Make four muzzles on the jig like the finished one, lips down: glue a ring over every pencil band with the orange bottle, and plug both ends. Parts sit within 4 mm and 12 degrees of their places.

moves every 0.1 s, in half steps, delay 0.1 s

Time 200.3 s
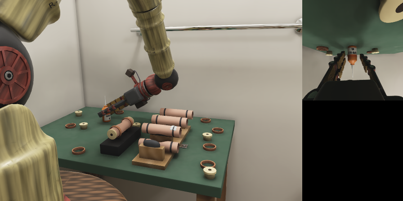C515 R456573491419549532463500407052e486461403

R545468469498488492500
R553450455495476484500
R554438443494462474528
R552434430494448462500
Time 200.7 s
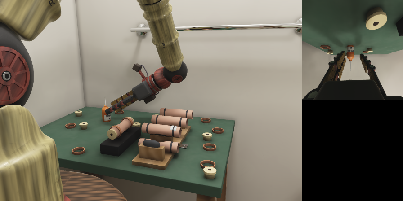C515 R463569486419552528468500405052e489456399

R548438419495438456540
R546452408499434454540
R549468402503434454540
R551480396509434453540
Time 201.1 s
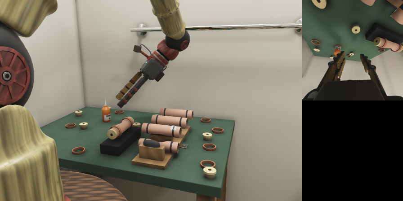C515 R475556470434575495510502400057e486444394

R551486394515434454540
R549490390519434457540
R550494387522434459540
R551496389527434463537
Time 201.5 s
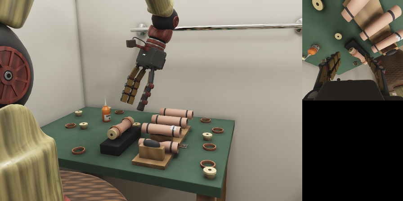C515 R486554448466592481552502415091e477429381

R551500389530436468500
R548508396530440473500
R542516406529446478500
R534524427523458484500
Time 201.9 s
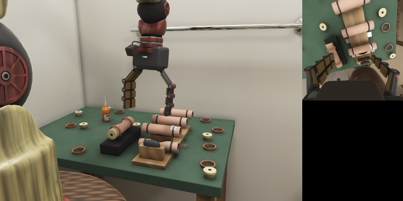C515 R496555426494600494584502446125e469416359

R524528449516472488500
R513524474508486493500
R503518489
R501508497502500499500
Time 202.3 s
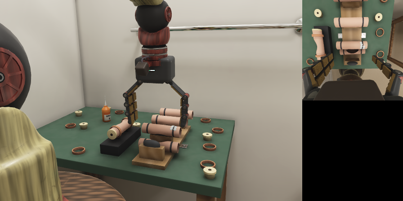C515 R502561415502600506594500466127e468414349

hold
hold
hold
hold
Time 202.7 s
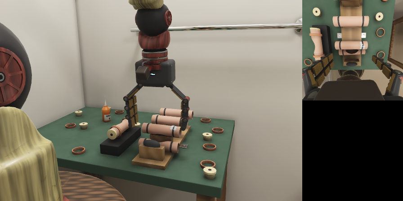C515 R502562415502600507594500466128e468414349

hold
hold
R499496498
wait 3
R498508501
R498520501
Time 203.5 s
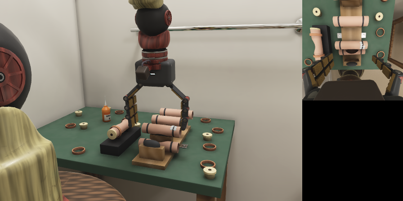C515 R502562415502600507594500466127e468414349

R497536502
R497542502
R498540501499498498500
R500532500
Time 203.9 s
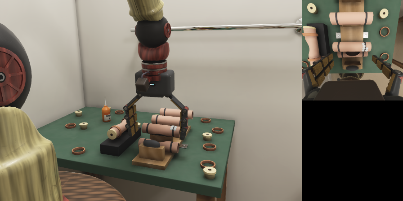C515 R501570416502600507594500466128e470417354

R499524498500500500500
R499516498501500502479
R499508498
hold
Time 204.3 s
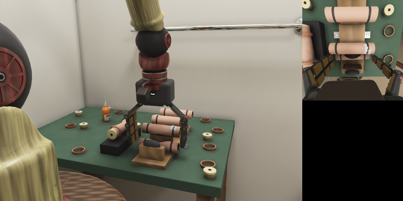C515 R501575416502600506594500466128e472420358

hold
hold
hold
hold
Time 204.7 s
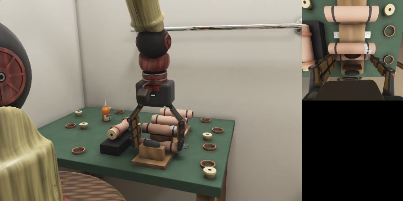C515 R501575416502600506594500466112e472421358

hold
R499498498500500500493
R499498498500500500504
hold
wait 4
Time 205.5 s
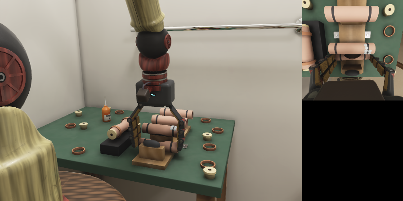C515 R501575416502600506594500466111e472421358

hold
hold
R498494497
R497486495
R497472490
